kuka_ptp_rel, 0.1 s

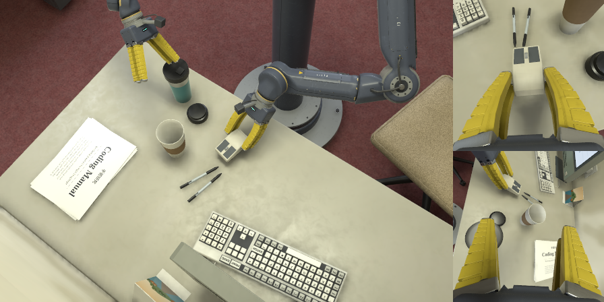R joints 28 61 -35 127 -128 63 -51, 525 -244 253, 46 57 -67, 88 -25 40, 110. L joints 42 28 -80 110 33 -78 -98, 558 13 52, 61 -30 -74, -43 -90 1, 58. Camera 1185 344 1518, -36 -22 -91, -38 92 -7

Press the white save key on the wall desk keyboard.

L: PTP_REL {A1 1.85, A2 0.34, A3 0.34, A4 -1.76, A5 2.26, A6 1.89, A7 -1.57}
L: GRIP(47.9)
